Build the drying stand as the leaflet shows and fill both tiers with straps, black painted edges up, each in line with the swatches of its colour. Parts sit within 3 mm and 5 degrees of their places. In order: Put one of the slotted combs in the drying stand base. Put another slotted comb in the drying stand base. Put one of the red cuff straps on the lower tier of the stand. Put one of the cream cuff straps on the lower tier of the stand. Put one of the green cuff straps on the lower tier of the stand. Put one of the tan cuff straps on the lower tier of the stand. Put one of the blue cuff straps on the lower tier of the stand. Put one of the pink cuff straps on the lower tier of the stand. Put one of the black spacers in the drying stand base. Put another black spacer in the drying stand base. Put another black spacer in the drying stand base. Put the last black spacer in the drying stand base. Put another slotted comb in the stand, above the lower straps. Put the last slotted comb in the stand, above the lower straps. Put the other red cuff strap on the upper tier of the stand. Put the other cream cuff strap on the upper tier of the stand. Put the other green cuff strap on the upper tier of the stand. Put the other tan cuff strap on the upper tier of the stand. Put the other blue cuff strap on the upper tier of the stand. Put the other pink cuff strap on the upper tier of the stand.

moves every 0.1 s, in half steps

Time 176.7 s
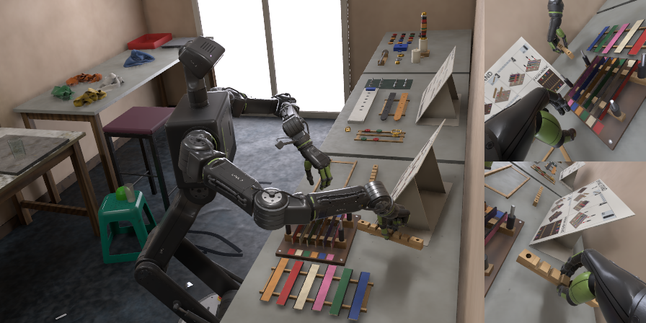C527 R582733572501600499567500574014t515532624i524561625m507561625r490541557l478541551e494678537 L541732652499600497428501569035t515478625i524429626m506429626r490460566l479461560e518688747

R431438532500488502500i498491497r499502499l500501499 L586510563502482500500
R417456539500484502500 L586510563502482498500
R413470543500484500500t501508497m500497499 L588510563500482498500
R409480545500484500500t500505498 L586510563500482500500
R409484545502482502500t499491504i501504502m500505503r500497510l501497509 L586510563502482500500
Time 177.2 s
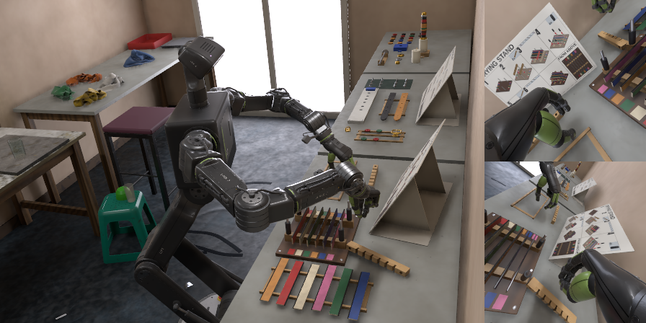C527 R561722582502600498557500582000t516545620i523555623m506554622r490543556l478542551e482672527 L565735670499600498417500556035t515478625i524429626m506429626r490460566l479461560e514685755

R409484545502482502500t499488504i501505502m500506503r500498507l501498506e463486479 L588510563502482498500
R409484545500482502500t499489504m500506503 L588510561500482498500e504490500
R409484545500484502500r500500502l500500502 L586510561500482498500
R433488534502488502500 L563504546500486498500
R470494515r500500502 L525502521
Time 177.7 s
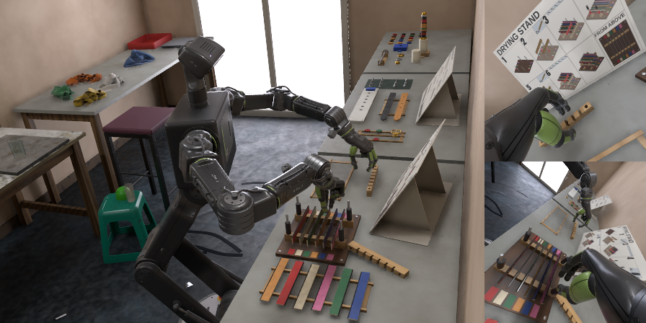C527 R538718593501600499545501589012t515533625i523560625m506561625r490540564l478539558e473669522 L587738686499600499410500543035t515478625i524429626m506429626r490460566l479461560e515684754

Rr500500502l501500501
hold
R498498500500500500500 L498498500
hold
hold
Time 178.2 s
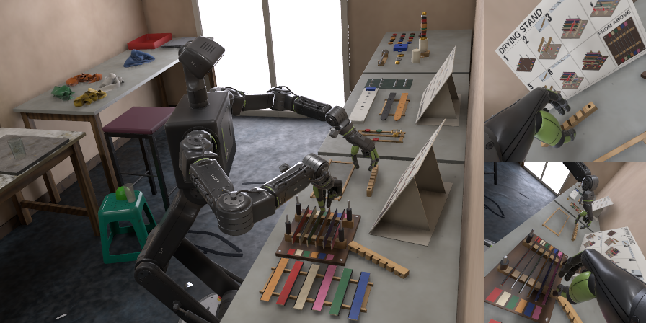C527 R537718593501600499544500590012t515533625i523560625m506561625r490540566l479539559e473669522 L588738686500600499409500542035t515478625i524429626m506429626r490460566l479461560e515684754

hold
hold
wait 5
R516506491500506500500t500490500i500511500m500510500
R537518477500512502500t500484500i500517500m500516500
R557528464502518504500i500514500
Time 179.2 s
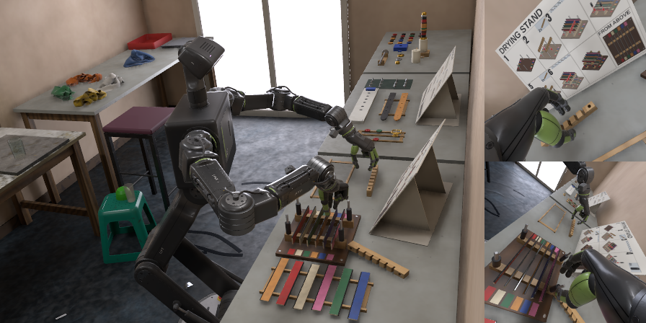C527 R543721590499600499549501587036t515522625i524572625m506572625r490540566l479539559e474670523 L588738686500600499409500542035t515478625i524429626m506429626r490460566l479461560e515684754

R571534454502522504500
R578536448500524502500
R580538448500524502500
R582536449502524502500e541510523
R580538450502524504500e547514530
